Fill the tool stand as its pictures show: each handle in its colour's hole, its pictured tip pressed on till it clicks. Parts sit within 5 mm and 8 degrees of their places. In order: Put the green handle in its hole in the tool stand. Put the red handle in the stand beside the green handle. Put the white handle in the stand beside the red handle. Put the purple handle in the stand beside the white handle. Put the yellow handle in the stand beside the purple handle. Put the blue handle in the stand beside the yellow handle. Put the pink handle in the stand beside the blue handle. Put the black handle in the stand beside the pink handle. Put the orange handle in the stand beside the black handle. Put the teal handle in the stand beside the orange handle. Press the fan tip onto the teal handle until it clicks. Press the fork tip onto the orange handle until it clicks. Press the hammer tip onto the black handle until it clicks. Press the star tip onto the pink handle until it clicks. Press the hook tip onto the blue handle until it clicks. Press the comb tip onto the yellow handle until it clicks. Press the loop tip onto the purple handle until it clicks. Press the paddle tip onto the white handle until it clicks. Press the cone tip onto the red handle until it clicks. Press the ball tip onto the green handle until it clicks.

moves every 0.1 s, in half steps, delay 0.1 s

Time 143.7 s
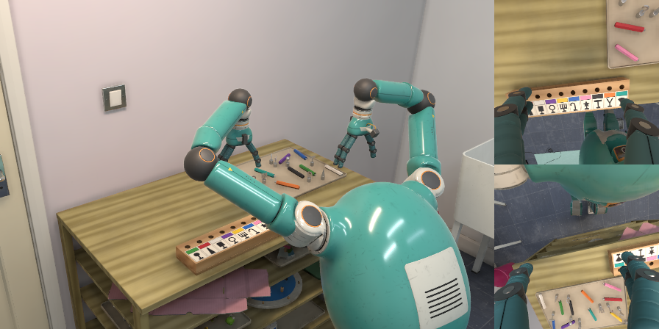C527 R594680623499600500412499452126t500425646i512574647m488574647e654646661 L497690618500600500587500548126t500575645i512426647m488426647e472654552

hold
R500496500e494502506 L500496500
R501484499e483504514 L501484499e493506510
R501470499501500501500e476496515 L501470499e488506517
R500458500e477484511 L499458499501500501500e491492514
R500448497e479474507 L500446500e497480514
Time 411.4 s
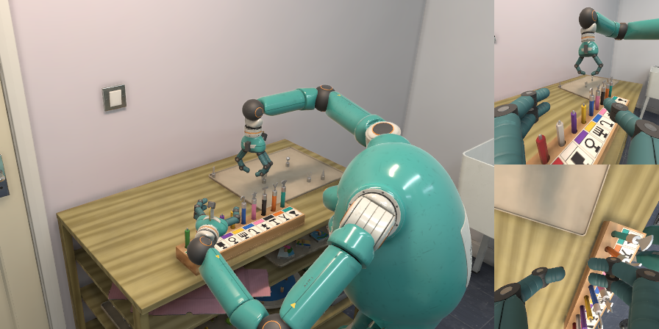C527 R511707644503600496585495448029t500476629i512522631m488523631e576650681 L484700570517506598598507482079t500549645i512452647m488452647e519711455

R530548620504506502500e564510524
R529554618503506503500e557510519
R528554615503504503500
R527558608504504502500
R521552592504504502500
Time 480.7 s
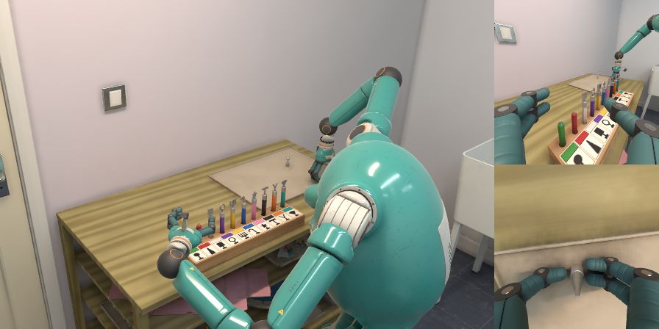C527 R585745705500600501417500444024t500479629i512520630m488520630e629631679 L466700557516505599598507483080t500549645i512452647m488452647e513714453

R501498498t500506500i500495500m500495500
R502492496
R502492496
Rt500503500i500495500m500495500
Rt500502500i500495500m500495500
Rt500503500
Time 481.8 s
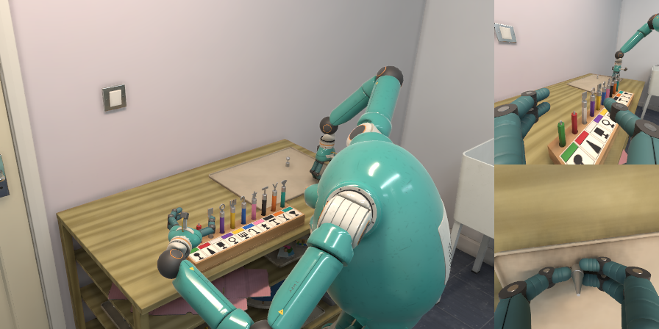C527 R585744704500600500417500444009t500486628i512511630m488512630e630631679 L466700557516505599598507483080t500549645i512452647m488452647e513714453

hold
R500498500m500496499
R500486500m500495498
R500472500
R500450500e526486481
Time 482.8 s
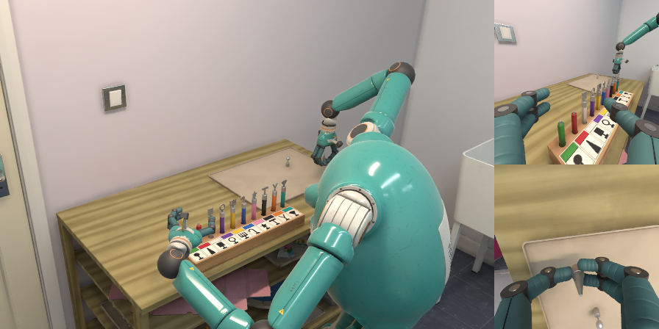C527 R584723704500600500418500443007t500487629i512509629m488512631e639624670 L466700557516505599598507483080t500549645i512452647m488452647e513714453

R472460470500488500500
R463474460499484497500
R454482451499480497500
R447484442498476499500
R438484432498472499500
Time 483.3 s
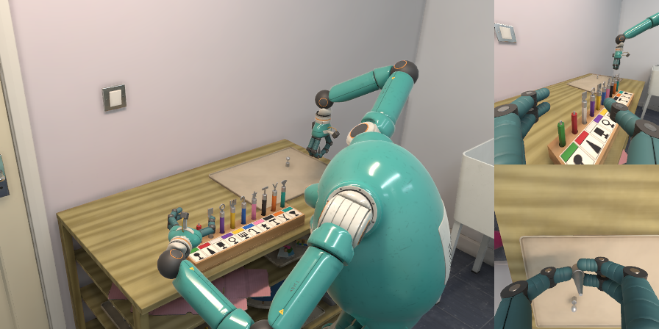C527 R575714693501600500427501431006t500487629i512509630m488512631e638624671 L466700557516505599598507483080t500549645i512452647m488452647e513714453

R431484424498468499500
R421484415498464499500
R417484409498462499500
R416484407498460499500
R414482408498460499500
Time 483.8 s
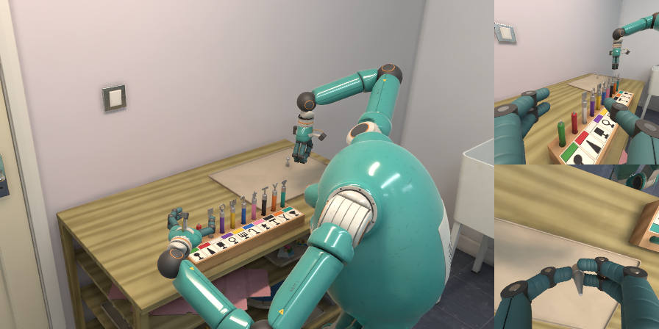C527 R554709671502600499454500411006t500487629i512509630m488512631e622633683 L466700557516506599598507483080t500549645i512452647m488452647e513714453

R414482408498460499500
R412484407498460499500e364552532
R412484407496458500500e357548514
R412484407496458500500e354538495
R414492406496460498500
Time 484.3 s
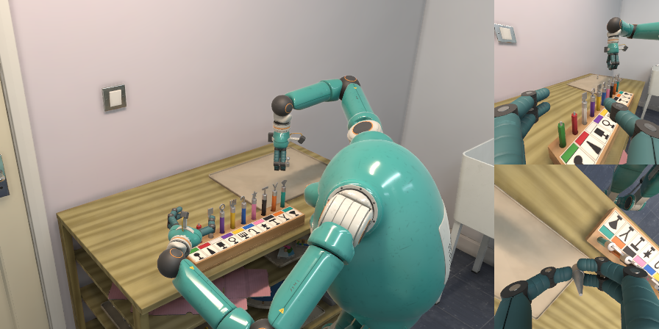C527 R530705645504600498491499400006t500487629i512509630m488512631e584648690 L466701557516506598598507483080t500549645i512452647m488452647e513714453

R413484405497460501500
R413494405497458501500
R413496405497458501500
R413496405496460500500
R412498407496460500500e397506420
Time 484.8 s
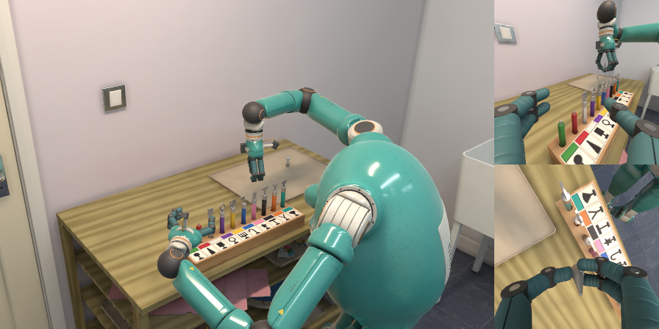C527 R506702619505600498529496404006t500487629i512509630m488512631e548654675 L466700557516506599598507483080t500549645i512452647m488452647e513714453

R413500405496458500500
R414500406497460501500i500498498
R417500411497460501500m500494497
R421500415495460502500i500497498
R429500423495462502500t500504498
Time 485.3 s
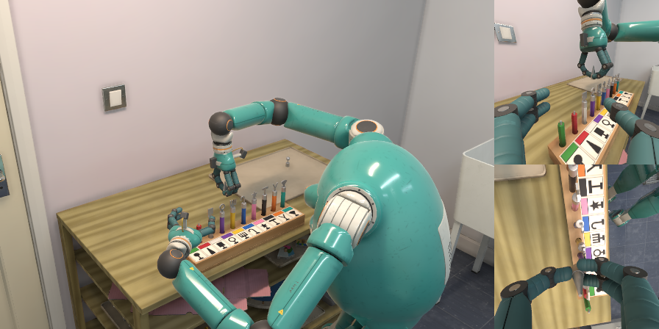C527 R485702596508600497560493420006t500487629i512508629m488511631e529655654 L466700557516505599598507483080t500549645i512452647m488452647e513714453

R437500433497464503500
R445500446497468503500i500498499
R455502454497472503500
R464512462497476501500e486496446
R473524471497480501500t500503499e490502458 L496500498
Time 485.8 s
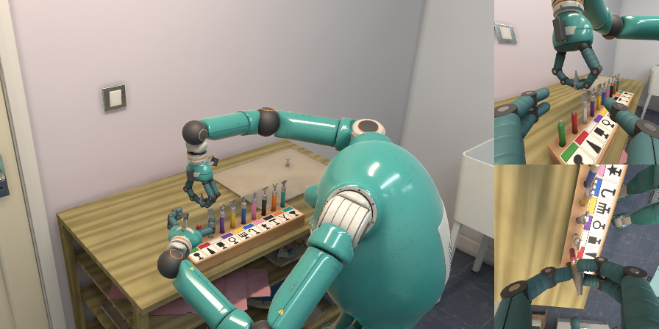C527 R468702577509600496583491446006t500487629i512508629m488511631e518654628 L466700557516506599598507483080t500549645i512452647m488452647e513714453

R482536481497484501500i500499500m500495498 L482500486
R489540491497488501500 L467498475
R494538498499492502500 L461500470
R500530500499496502500 L463500471
R501516498 L476500481
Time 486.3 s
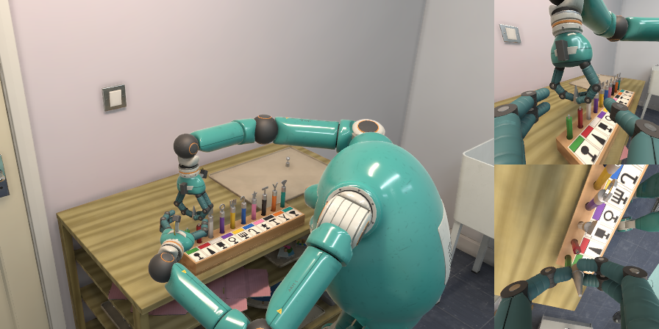C527 R464712574509600496589490456006t500487629i512508630m488511631e517659624 L459700551516505599598507483080t500549645i512452647m488452647e510712454

R500506500
R502500501500500500500
R502500501
L501500503
R506502507501500503500 L499502517
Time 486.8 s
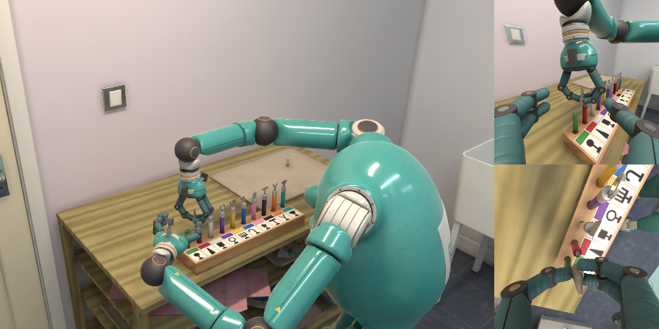C527 R465713574508600496590491457006t500487629i512508630m488511631e517659624 L457700550516505599598507483080t500549645i512452647m488452647e510712454

R512504512502500505500 L497502536
R513510515502500505500 L495504561
R510512511502500505500 L492506577
R506514507 L493506586
R504512502 L494504585
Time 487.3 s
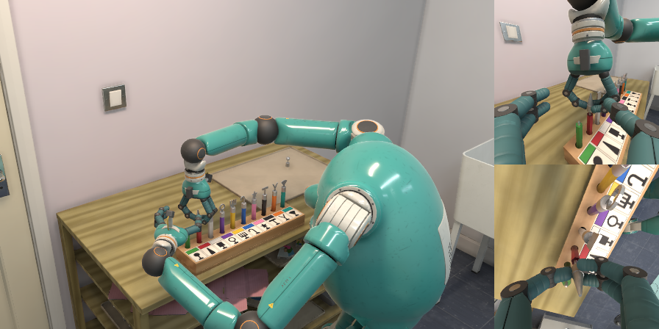C527 R467715577504600498590495457006t500487629i512508630m488511631e519661630 L456701564517505598598507483080t500549645i512452647m488452647e504714465

R500510500 L495504566
R500506500 L496502544
R500506500 L499502523
Ri500498499m500494497
Rt500504499
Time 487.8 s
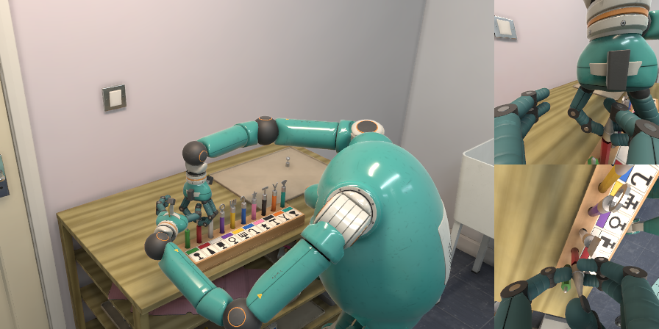C527 R467717577504600498590495457006t500487629i512508629m488511631e519662631 L455702578516506598598507483080t500549645i512452647m488452647e500715472

hold
L499500502
R500502500497500501500m500494496 L500500515
R500502500497500503500 L500502530
R500502500495500502500 L500504535
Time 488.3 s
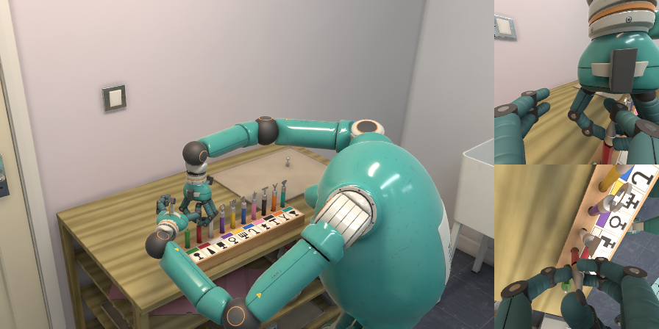C527 R467717577503600496590496457006t500487629i512508629m488511630e519662632 L455702581516505599598507483080t500549645i512452647m488452647e499715474

R500502500495500502500 L502504531e492496518
L501508518
R500504500 L500510504
R500506500t500502499i500499500m500495497 L500520500
R501508503t500503499 L498522499
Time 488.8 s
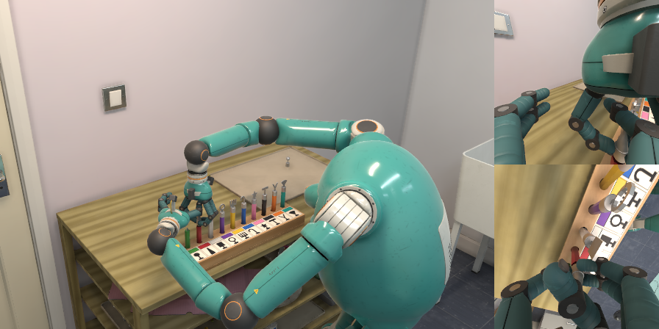C527 R467717577502600494590496457006t500487629i512508629m488511630e519662633 L455705585516505599598507483080t500549645i512452647m488452647e499715477

R501510503m500494497 L497530497
R499510502t500504499i500498500 L497536497
R497508501i500499500 L499532497
Ri500499499
R499504502500500500500 L496518498
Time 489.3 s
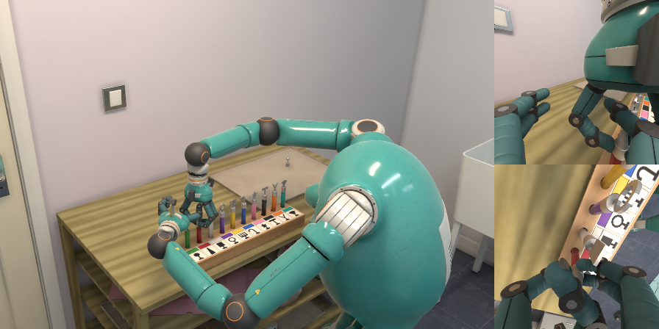C527 R467719577502600494590496457006t500486629i512508629m488511630e520663633 L455707585516505599599504484080t500549645i512452647m488452647e500716478

L496506498
R498502499 L498492499t500499500
R498500499 L500482500
L500484500
L500490500
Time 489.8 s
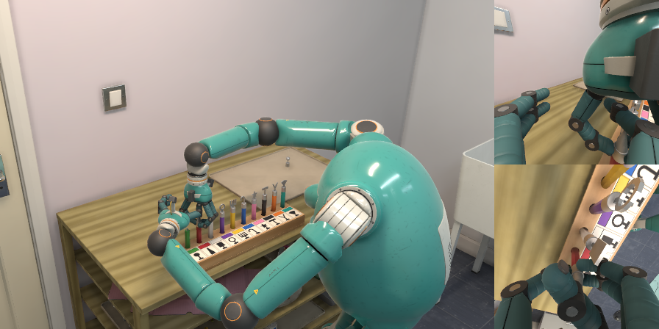C527 R467719577502600494590496457006t500487629i512508629m488511630e519663633 L455705585516506599598506484080t500549645i512452647m488452647e499715477

hold
Rt500503499i500500501m500495497
Rt500502499m500496498 L502500496
Rt500501500i500499500m500499500 L501498483
R501504498t500499500i500500499m500501500 L503496464
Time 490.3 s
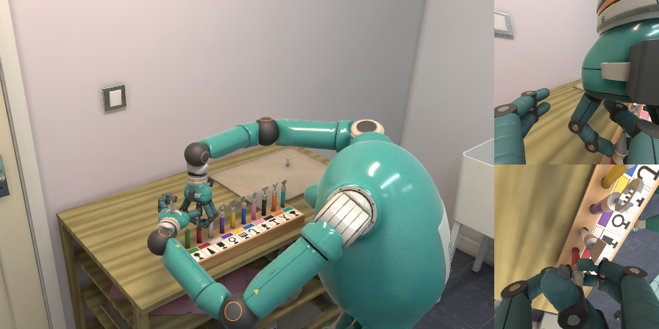C527 R467719577502600494590496457006t500487629i512508630m488511630e520663633 L455704584516506599598507483079t500549645i512452647m488452647e499715477

R501506498t500498500i500502499m500502500 L504494441
R503508499t500496500i500504500m500503500 L504492421
R505508498t500495500i500505500m500504500 L502490405
R505502498t500493500i500509501m500507500 L496488398
R503482499t500496500i500508501 L487490400
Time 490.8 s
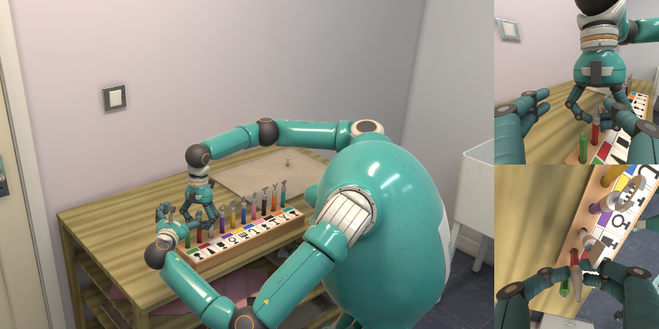C527 R468720576502600494590496457017t500481629i512514629m488516631e520664633 L456701562516506599598507484079t500549645i512452647m488452647e506713461

R499460502 L479494412
R497446501 L476498431
R498442504 L477502448e501500498
R502448510500506500500 L481502463e499504506
R505458519501514498500 L486502477
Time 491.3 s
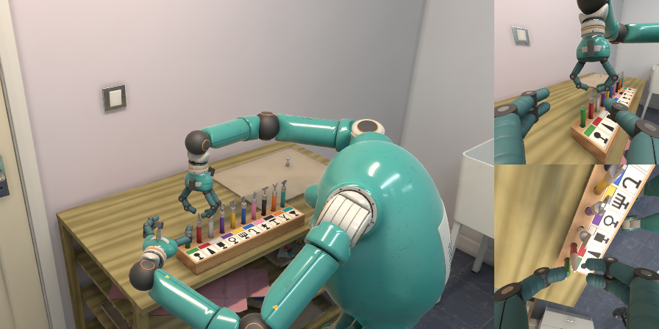C527 R468706577501600494589496455024t500479629i512519630m488520631e520657634 L450700544516505599598507483079t500549645i512452647m488452647e508712457

R511476529501522498500 L492500488
R519494537501530498500e515492541
R527502549501538498500
R531500559502546496500
R539500571502556496500
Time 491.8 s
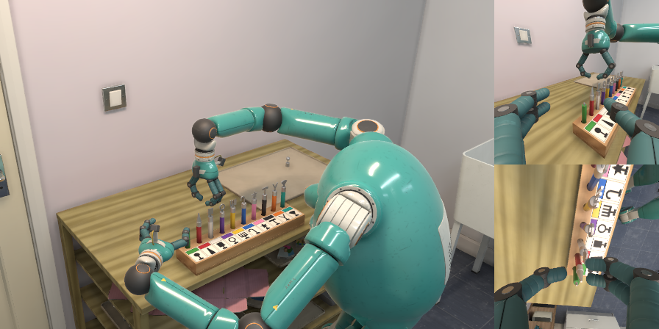C527 R473703589501600494571495430024t500479629i512519630m488520631e524655646 L449700542516505599598507483079t500549645i512452647m488452647e507711456

R544500580502566496500
R550502591501574494500
R554502602501582494500e565494585
R558500608502588495500e576488586
R559500609502590495500e584488578
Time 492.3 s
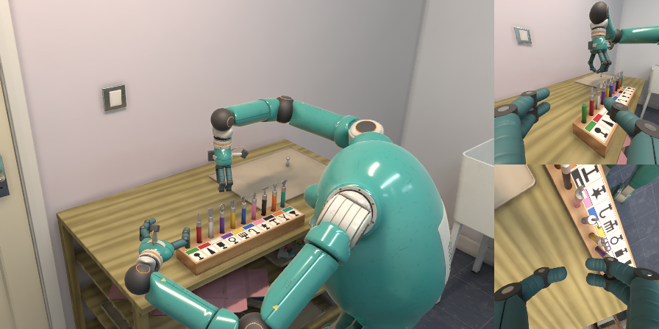C527 R487703615500600495507495400024t500479629i512519630m488520631e541654669 L449700542516505599598507483079t500549645i512452647m488452647e507711456

R559502609502590495500
R558500608502590495500
R558504608502590495500
R557504610502592495500
R559508609502592496500
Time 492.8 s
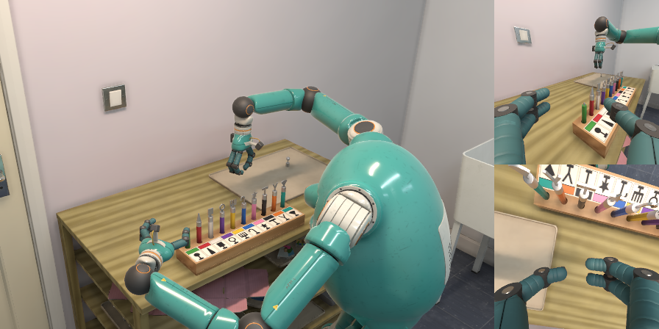C527 R503704645501600496429498430024t500479629i512519630m488520631e567652685 L449700542516505599598507483079t500549645i512452647m488452647e507711457

R559512609502590496500
R559518611502590496500e596478520
R557522610502590496500e587478512
R558526608502590496500e585480506
R558528608503590497500
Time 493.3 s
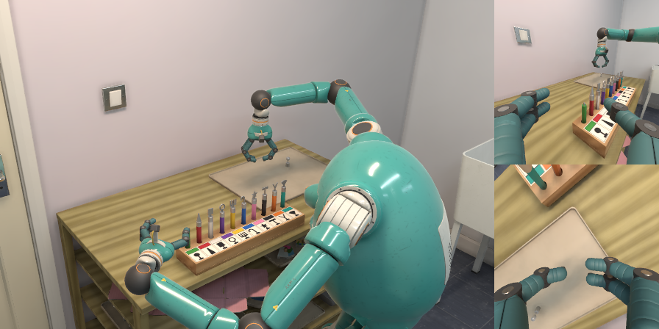C527 R519709675500600497400501508024t500479629i512519630m488520631e593646690 L449700542516505599598507483079t500549645i512452647m488452647e507711456

R559528611503590497500
R559528611503590499500
R557528610501590498500
R556530607501590498500
R552530601503586499500
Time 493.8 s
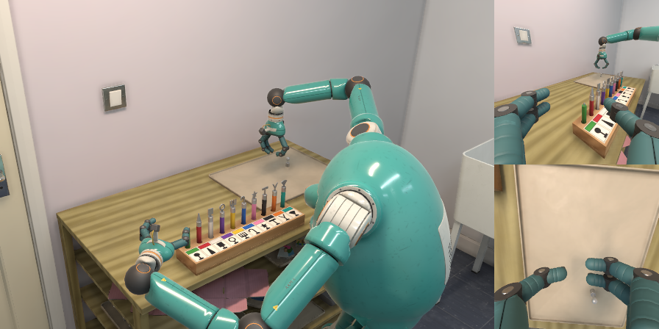C527 R536717705500600498441502581024t500479629i512519630m488520631e607644689 L449700542516505599598507483079t500549645i512452647m488452647e507711456

R549528593503580499500
R543528582503572499500
R538528573503564499500
R532528562503554499500
R526524551502546501500
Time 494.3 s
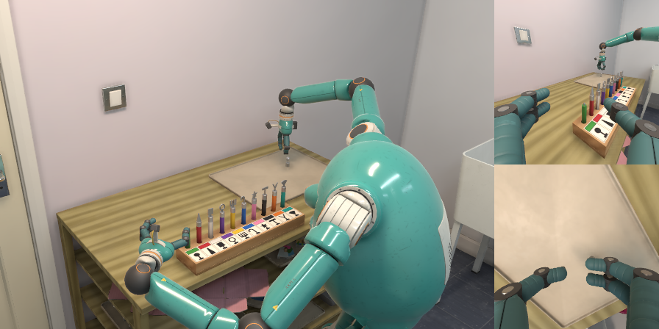C527 R547724727500600499503501600024t500479629i512519630m488520631e609645690 L449700542516505599598507483079t500549645i512452647m488452647e507711456

R519524537502536501500
R514526528500528500500
R510526517500518500500
R505520509500510500500
R501510503501504498500
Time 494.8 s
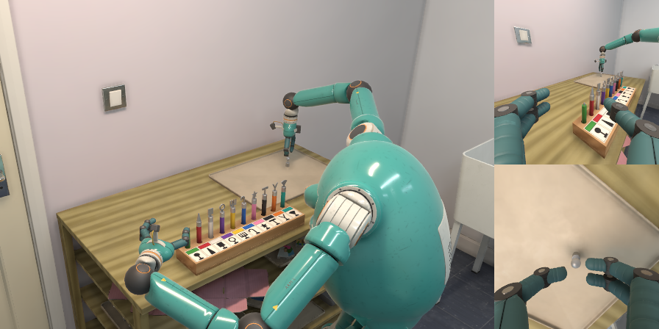C527 R551731734500600499526501596024t500479629i512519630m488520631e607648690 L449700542516505599598507483079t500549645i512452647m488452647e507711456

hold
hold
hold
R502514496
R502530495
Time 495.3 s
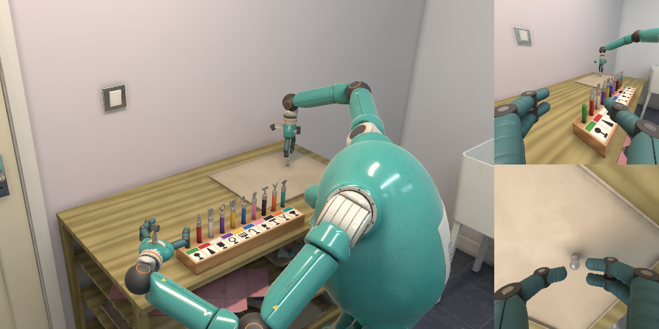C527 R551732734501600500527500596024t500479629i512519630m488520631e607649691 L449700542516505599598507483079t500549645i512452647m488452647e507711456

R501542494
R500544496
R501540498
R500534500e491508500
R502526501e491504500
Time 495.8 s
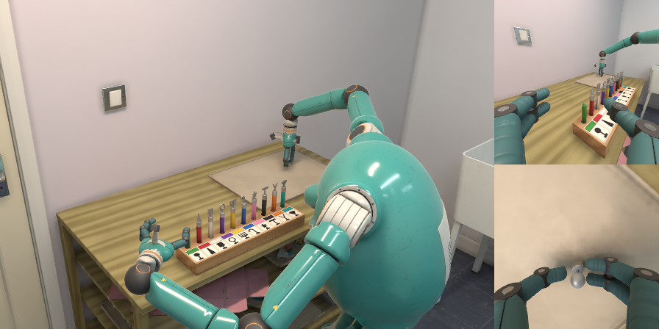C527 R551743733501600500527500596024t500479629i512519630m488520631e605653691 L449700542516505599598507483079t500549645i512452647m488452647e507711456

R500516500
R501512498500502500500
hold
Ri500501501
hold
R500504500t500505501i500497501m500497501
R500498500i500496501m500496501
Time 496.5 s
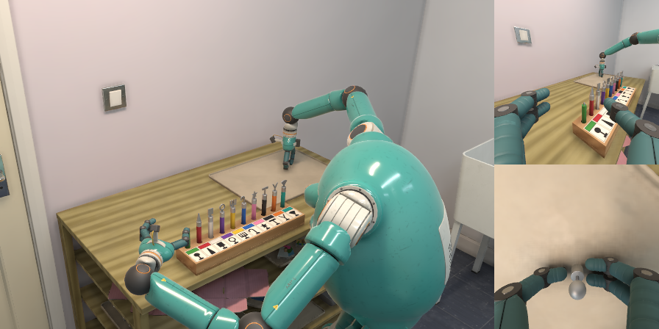C527 R551745733500600500527500596023t500479629i512519630m488520630e604653691 L449701542516505599598507483079t500549645i512452647m488452647e507711457

R500494500m500496500
R500494500t500503500i500495500m500495500
Rt500503500i500495500m500495500
Rt500503500i500495500m500495500
Rt500504500m500496500
